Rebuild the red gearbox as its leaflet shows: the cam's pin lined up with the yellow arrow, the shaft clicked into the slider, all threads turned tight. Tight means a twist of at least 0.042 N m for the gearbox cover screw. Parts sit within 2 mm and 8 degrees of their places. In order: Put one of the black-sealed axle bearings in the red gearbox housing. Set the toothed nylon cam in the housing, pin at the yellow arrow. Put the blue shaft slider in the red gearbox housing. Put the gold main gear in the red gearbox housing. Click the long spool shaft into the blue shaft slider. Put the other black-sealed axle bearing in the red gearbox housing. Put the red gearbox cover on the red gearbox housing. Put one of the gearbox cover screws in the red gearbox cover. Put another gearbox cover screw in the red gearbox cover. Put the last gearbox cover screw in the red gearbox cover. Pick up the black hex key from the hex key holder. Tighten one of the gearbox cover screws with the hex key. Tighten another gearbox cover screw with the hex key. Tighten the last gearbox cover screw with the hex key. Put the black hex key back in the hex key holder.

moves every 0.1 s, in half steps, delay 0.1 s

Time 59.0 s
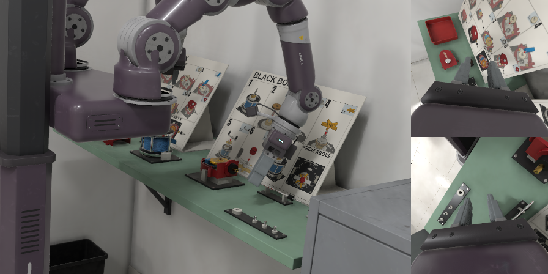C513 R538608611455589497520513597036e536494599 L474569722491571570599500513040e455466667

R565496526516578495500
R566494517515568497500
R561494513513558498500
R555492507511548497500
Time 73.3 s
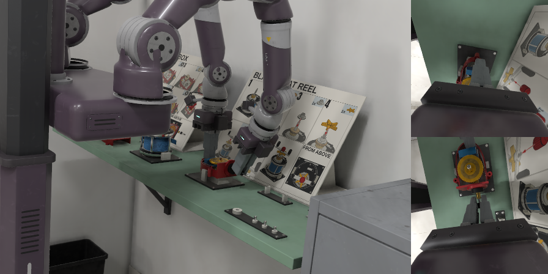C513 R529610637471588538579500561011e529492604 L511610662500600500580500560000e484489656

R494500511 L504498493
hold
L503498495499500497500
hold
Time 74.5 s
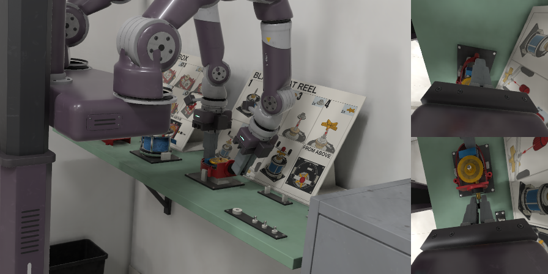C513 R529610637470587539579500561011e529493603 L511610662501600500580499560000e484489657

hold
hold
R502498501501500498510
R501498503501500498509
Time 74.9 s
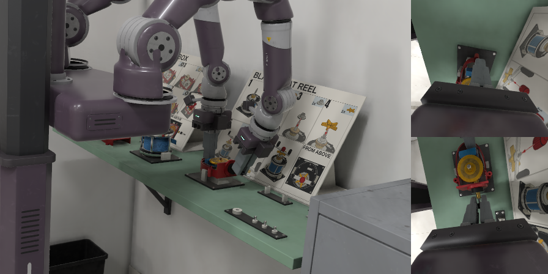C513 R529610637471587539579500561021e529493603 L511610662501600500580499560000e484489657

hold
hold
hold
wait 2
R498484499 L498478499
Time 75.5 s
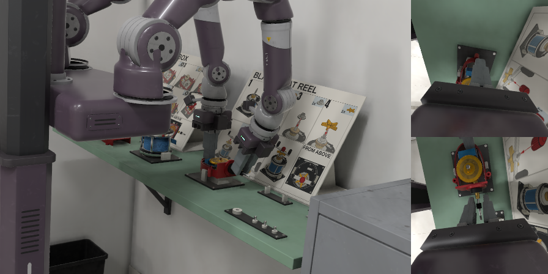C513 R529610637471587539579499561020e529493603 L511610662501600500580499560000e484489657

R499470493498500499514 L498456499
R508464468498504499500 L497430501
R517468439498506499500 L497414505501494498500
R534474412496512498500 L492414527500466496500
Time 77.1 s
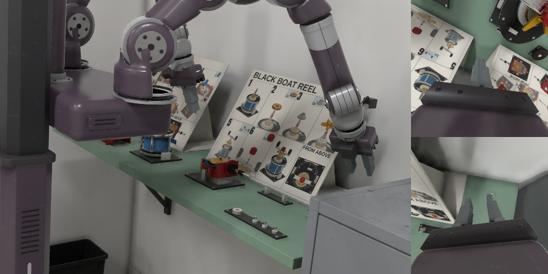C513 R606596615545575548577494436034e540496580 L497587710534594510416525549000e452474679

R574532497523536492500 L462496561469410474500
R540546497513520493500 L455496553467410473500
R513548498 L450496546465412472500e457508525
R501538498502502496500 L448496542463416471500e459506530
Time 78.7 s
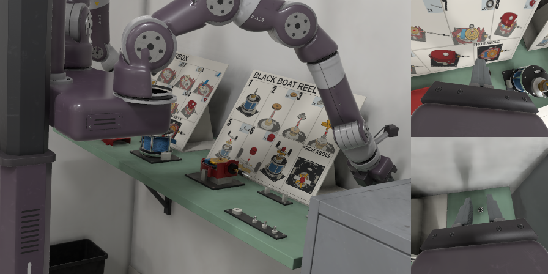C513 R617609615556568547565500424034e545513580 L462594743568570521530499405000e421488706

L499526497
L499514497
hold
hold
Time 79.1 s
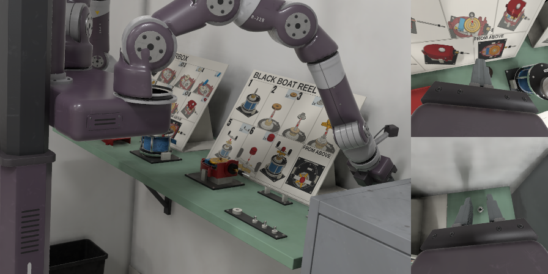C513 R617609615556568547565500424034e545513580 L462600743568571521530500405000e421493708

hold
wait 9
R497510501500500500493
R494524503
R492534502
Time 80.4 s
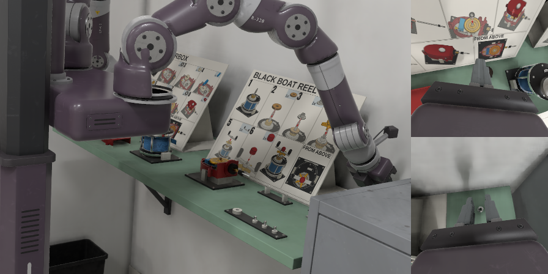C513 R616611615556569547565500424027e545515581 L462600743568571521530500405000e421493708

R495532502
R498526499
R496520498
R498512499
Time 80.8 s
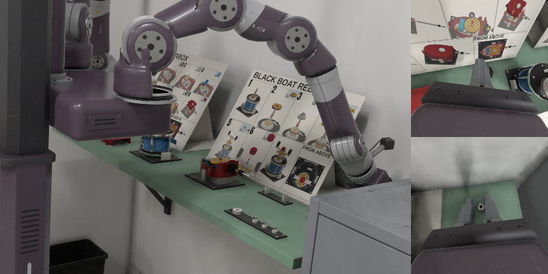C513 R616618615556568547565500424027e545520581 L462600743568571521530500405000e421493708

R500510500
R500508500
R500508500
hold
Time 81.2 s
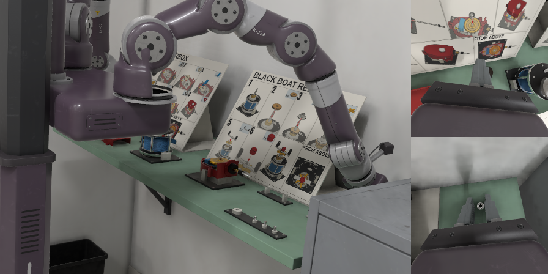C513 R616620615556568547565500424027e545522581 L462599743568571521530500405000e421493708

hold
L501498498
R498502499500500500473
hold
hold
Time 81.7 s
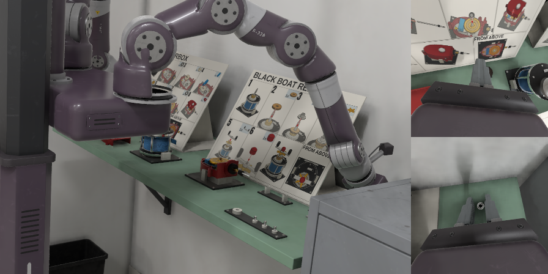C513 R616620616556568547565500424024e545523581 L462599742568571521530500405000e421493708

hold
hold
hold
R498484499
R498464499
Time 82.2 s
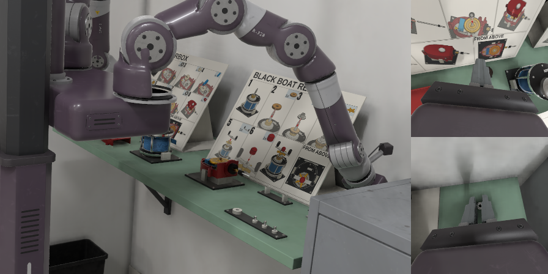C513 R616619615556568547565500424015e545522581 L462600742568571521530500405000e421493708

R500436500
R498416499
R498390499
R498374499
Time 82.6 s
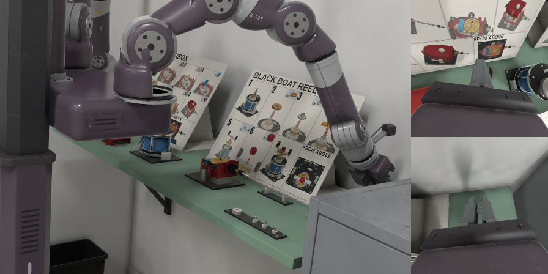C513 R616602615556568547564499423015e543507581 L462599742568571521530500405000e421493708

R498366499
R490368501499496502500
R452396508495486504500
R409428517492476507500
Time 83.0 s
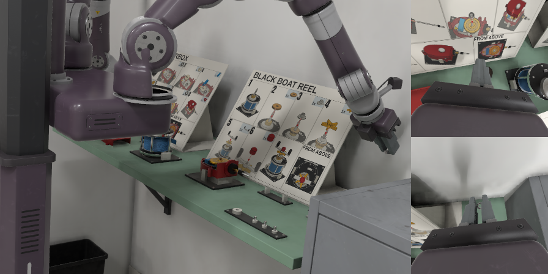C513 R612577616554569548567499426015e535485580 L462599742568571521530500404000e421493708

R380464524489468508500
R365488527489464508500
R360500527491460509500
R359504526493460510500
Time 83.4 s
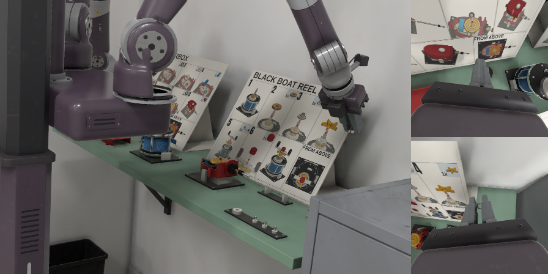C513 R586572621539575553583496444015e523473580 L462599742568571521530500404000e421493708

R358504528495460509500
R357502529496458507500e461470509 Le501500498
R360500536498454508500
R363500547501448507500
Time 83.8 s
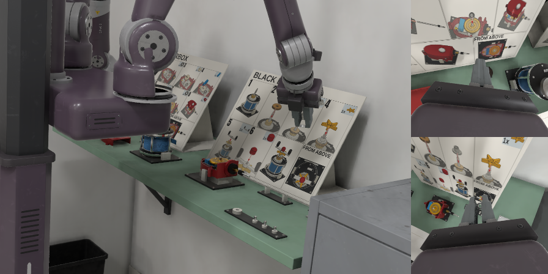C513 R560573625523578558594498466015e515468581 L462599743568571521530500404000e421493708

R370502564505442507500
R378500578509436505500
R380500583516434504500
R386506580519438503500
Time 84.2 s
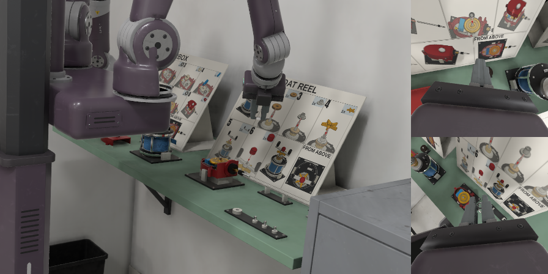C513 R531573641491575565599501512015e510467588 L462599743568571521530500405000e421493708

R409538562519452503500
R439572542515466501500
R469588520511484501500
R489586503
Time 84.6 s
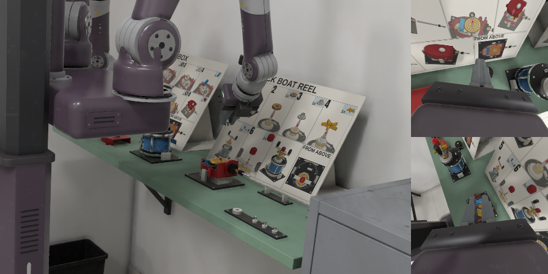C513 R517586651473569567593500537015e516480599 L462600743568571521530500405000e421493708

R497572496503500499500
R498558495
R499540497
R501526498
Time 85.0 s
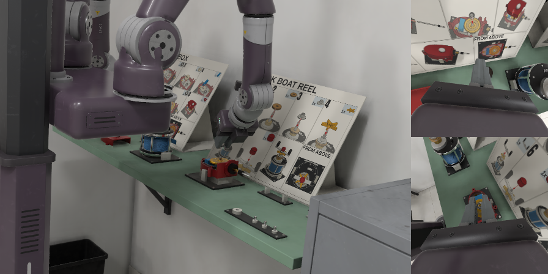C513 R517598651473568568593500537015e521491602 L462599743568571521530500405000e421493708

R499514497
hold
R499500497
hold
hold
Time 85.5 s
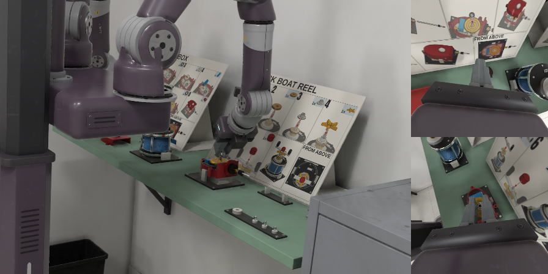C513 R517600651473568568593500537015e522493602 L462599743568571521530500405000e421493708

hold
hold
hold
hold
R502498496
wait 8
R496498498
R493498501499498502500
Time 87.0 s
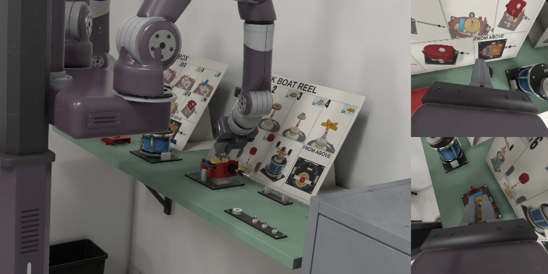C513 R517600651473568568593500537015e522493602 L462599743568571521530500405000e421493708

R492500502
R497506501
R499508497
R499508497
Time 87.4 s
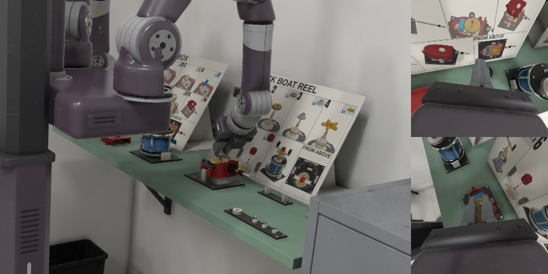C513 R516601651472568568592501538015e522494603 L462600743568571521530500405000e421493708

R499508497
R499508497
R499508497
R499508497
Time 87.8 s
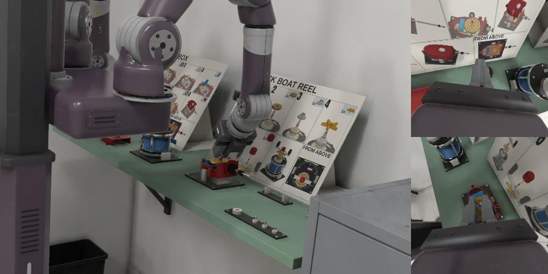C513 R516603651472568568593501538015e523496604 L462599743568571521530500405000e421493708

R499506497
hold
hold
R499498497500500500510
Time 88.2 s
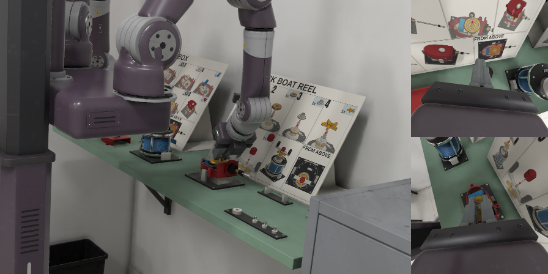C513 R516604651472568568593500538015e523497604 L462599743568571521530500405000e421493708

R499500497500500500504
hold
R500498500
hold
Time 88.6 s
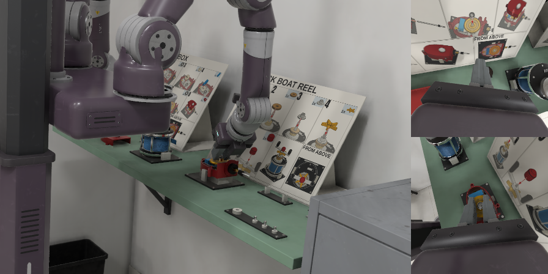C513 R516605651472568568593501538019e523497604 L462600743568571521530500405000e421493708

R499498497
hold
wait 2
R499482497 L487500491500510504540
R502466496500502500500 L473504479500522509540
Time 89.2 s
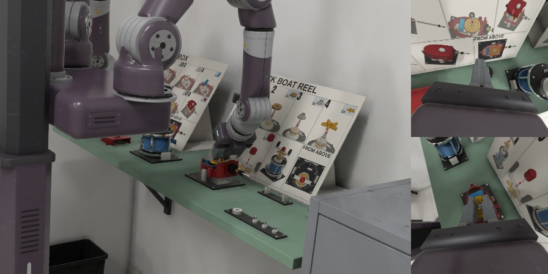C513 R516603651472568568593501538019e522496604 L461600742567571519527500404009e420493708

R519454485500506500500 L458506468501536512540
R539454471498512499500 L447508460500546513511
R558458456496518498500 L444510456501550512500
R570466451496522500500 L446510457500548509500
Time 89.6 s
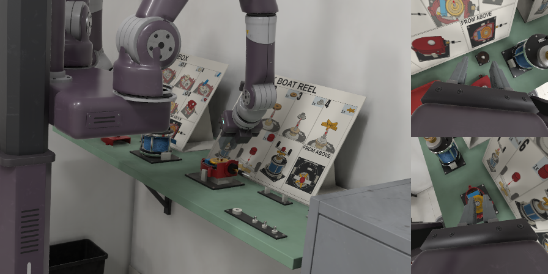C513 R523594646478569569595500530019e522487597 L451602735564577500498502400050e415493710

R567472452497520501500 L454508464499542506500
R560476457498518499500 L463506471497534505500
R550480463498516499500 L476504478496524503500
R540484472498514499500 L483500486497516501500
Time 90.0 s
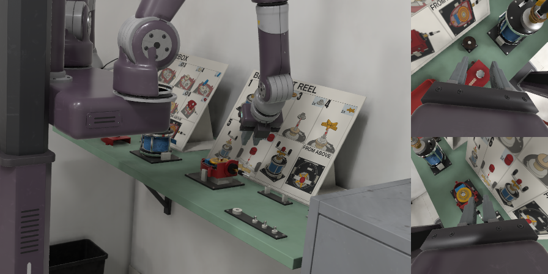C513 R535590639487570570598500518019e524483590 L444603729559579485475500403050e412494711

R528490479 L491500491
R519492485500506500500 L496498495500504500500
R509496491 L499498497
hold
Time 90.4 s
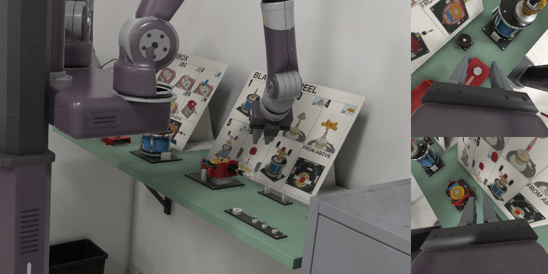C513 R541588635491570570599501512019e525482586 L442604728559579481469500405050e411495712

hold
R499498497 L499498497
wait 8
L496510498500500500485
L495522497
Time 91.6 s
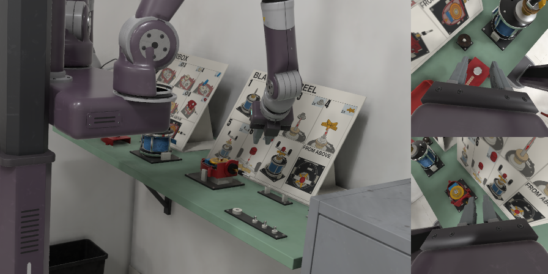C513 R541588635491570570599501512019e525481586 L442604728558579481469500405042e410495712

L495532497
L495534497
L497532496502498501500
L497524496
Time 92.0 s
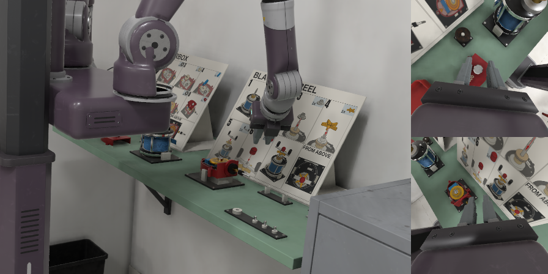C513 R541588635491570570599501512019e525481586 L441612727559579481470500405035e410501714

L499516497
L498510499
hold
hold
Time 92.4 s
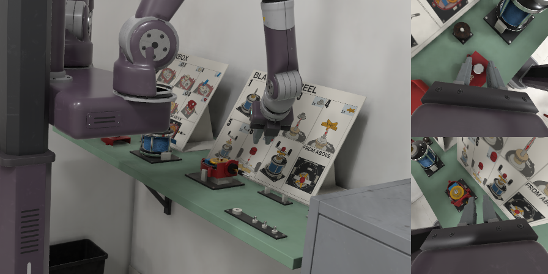C513 R541588635491570570599501512019e525481586 L441614727558579481470500405035e409504715

hold
L499498497500500500465
hold
hold
hold
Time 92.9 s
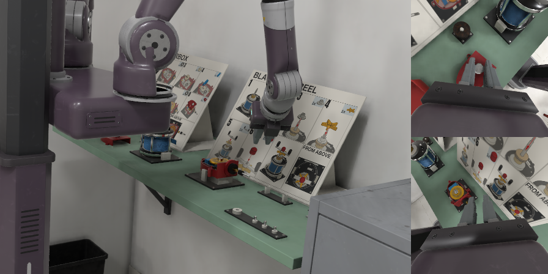C513 R541588635491570570599501512019e525481586 L441614727558579481470500405023e409504715

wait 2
L501480498
L501458498
L499434497
L499414497
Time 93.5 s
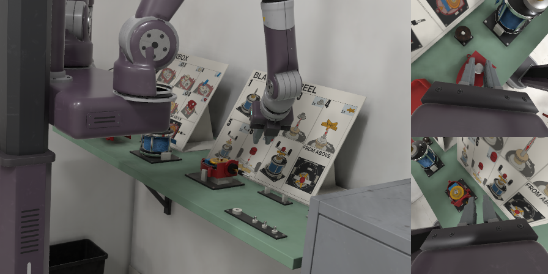C513 R541588635491570570599501512019e525481586 L441607727558579482470500405023e410497712

L501390498
L508378498499502497500
L542394493500502496500
L581422489501504494500
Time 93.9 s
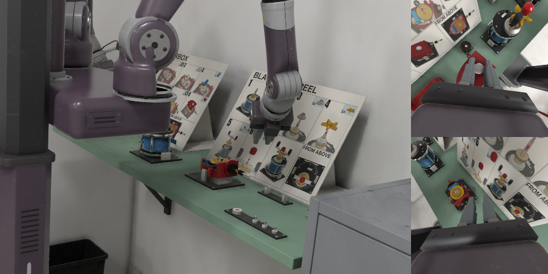C513 R541588635491570570599501512019e525481586 L444585727559579482470501405023e413479703

L612454483503504490500
L626476473503504490500
L630488461503502490500
L626488452503502490500
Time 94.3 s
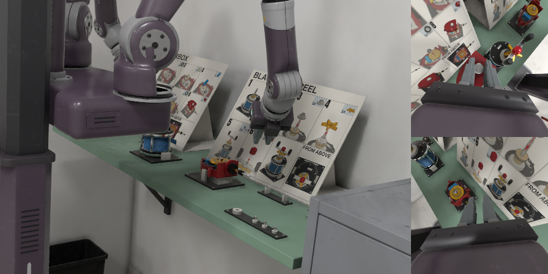C513 R541588635491571570599501512019e525481586 L470579723562576482467505406023e427475698

L619490439502502492500
L616490429501502494500
L610492419498502495500
L600492411498502495500
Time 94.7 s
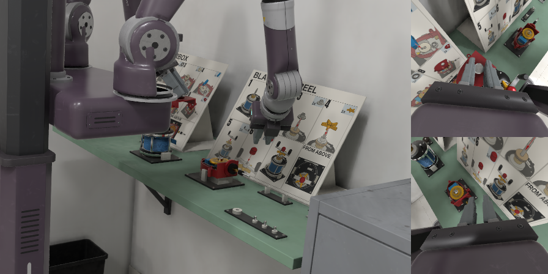C513 R541588635491570570599501512019e525481586 L495577709565574482466506406023e441474691

L591496399499502497500
L581498392498502499500
L570500383497504501500
L558502377496504503500
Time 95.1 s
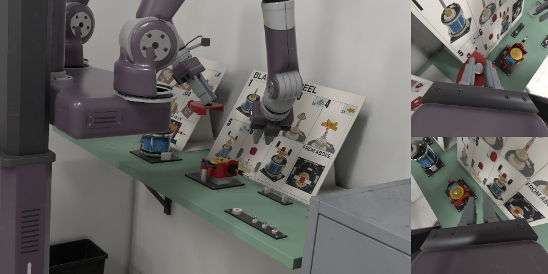C513 R541588635491570570599501512019e525481586 L511577691565574480465506406023e450473682

L543504371497502505500
L530506369498502508500
L513508371498504508500
L501514380498504508500
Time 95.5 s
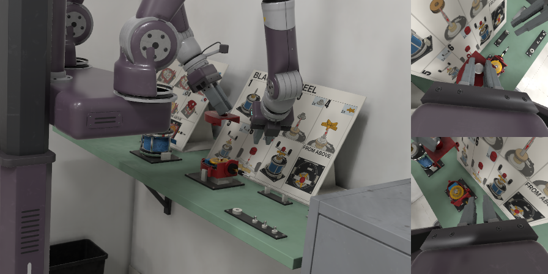C513 R541588635491570570599501512019e525481586 L521579662560577478463502407023e458472662

L496534411498504508500
Re498500499 L495556447e541536479
L494564477499502502500
L497556494
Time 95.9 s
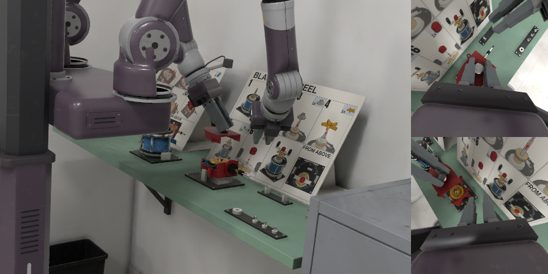C513 R541588635491570570599501512019e524482586 L521589649557579476461500408023e465478657

L496540498
L496524498
L498512499
hold
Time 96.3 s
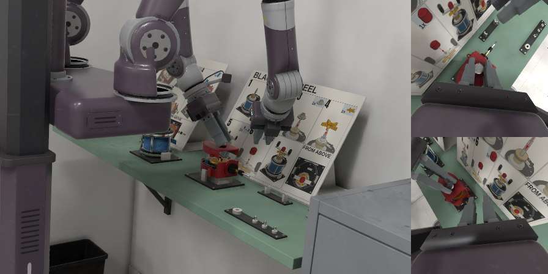C513 R541588635491570570599501512019e524482586 L521595648557579476461500408023e468484657

L497500501
hold
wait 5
L497500501
hold
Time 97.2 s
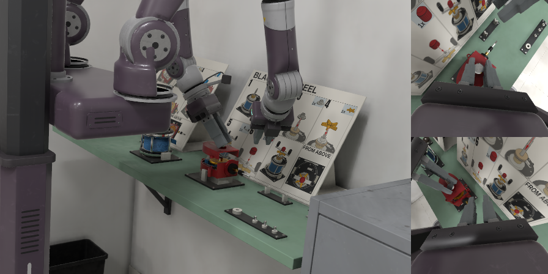C513 R541588635491570570599501512019e524482586 L521596648557579476461500408023e468484657

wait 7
L496500500
L496504500
L496508500498498499500
L497510501
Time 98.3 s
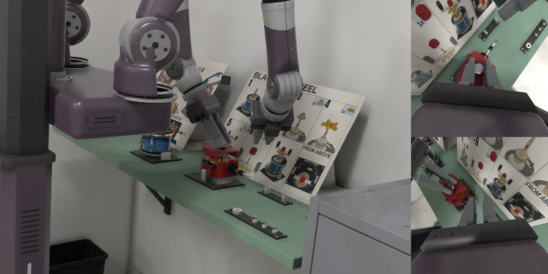C513 R541588635491570570599501512019e524482586 L520597648557579476461500408023e469485657

L497510501
L497510501
L498508499
L498508499
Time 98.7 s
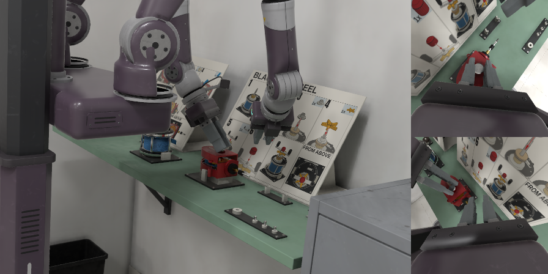C513 R541588635491570570599501512019e524482586 L520599649557579476462499407023e469487658

L498510499
L498510499
L498508499
L497508501
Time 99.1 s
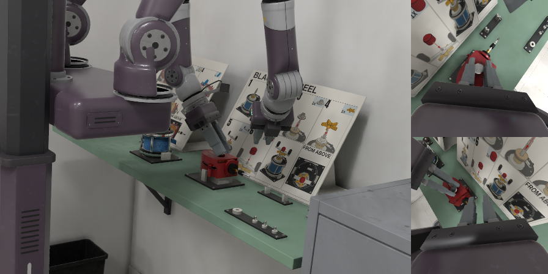C513 R541588635491570570599501512019e524482586 L521602648557578476462499407023e471489658

L497510501
L497510501
L498508499
hold
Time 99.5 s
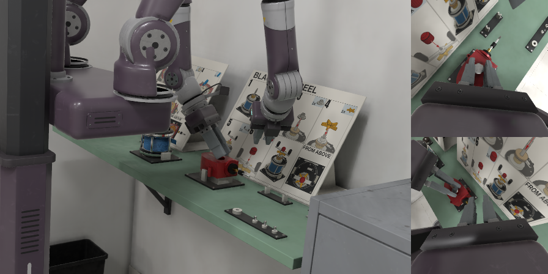C513 R541588635491570570599501512019e524482586 L521603648558578476462500408023e471491658

hold
L498500499
hold
L498500499500500500500
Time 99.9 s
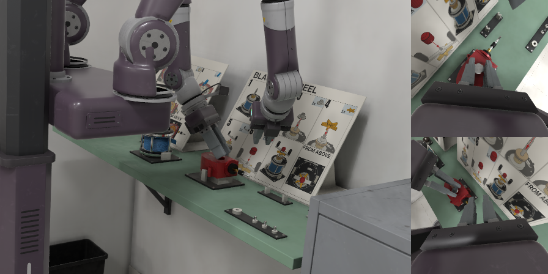C513 R541588635491570570599501512019e524482586 L521603648557578476462500407023e471491658

hold
hold
hold
L496494498
L496486500
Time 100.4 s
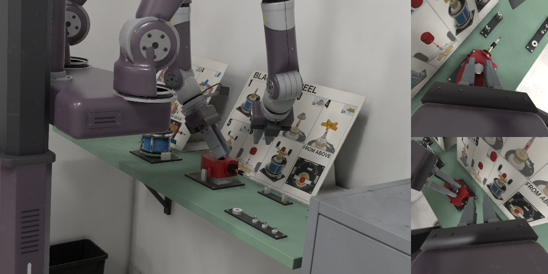C513 R541588635491570570599501512019e524482586 L521603648557578476462500407023e471491658

L498472499
L498464499502500501500
L498470499
L498482499
